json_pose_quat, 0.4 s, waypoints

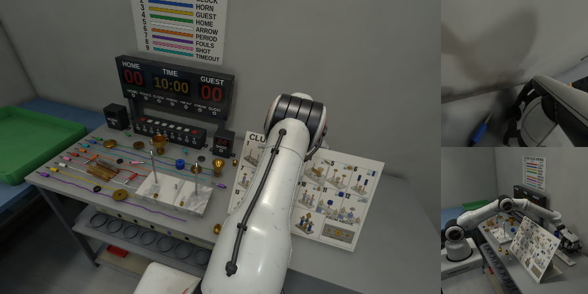R 823 -236 13, -13 -13 -98, 56 -83 3, 20, tips 24 38 154, 24 96 156, 9 62 92, -14 58 82, -30 58 75. Base. Camera 20 13 634, 77 16 -62, 27 -96 8
{"arm": {"position": [0.823, -0.236, 0.013], "rotation": [0.042, 0.953, 0.291, -0.079], "gripper": 0.020, "thumb": [0.024, 0.038, 0.154], "index": [0.024, 0.096, 0.156], "middle": [0.009, 0.062, 0.092], "ring": [-0.014, 0.058, 0.082], "little": [-0.030, 0.058, 0.075]}, "base": [0.000, 0.000, 0.000]}

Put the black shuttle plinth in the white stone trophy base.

{"arm": {"position": [0.823, -0.235, 0.088], "rotation": [0.042, 0.952, 0.291, -0.079], "gripper": 0.005, "thumb": [0.024, 0.044, 0.153], "index": [0.025, 0.090, 0.154], "middle": [0.009, 0.064, 0.089], "ring": [-0.014, 0.060, 0.079], "little": [-0.030, 0.059, 0.072]}}
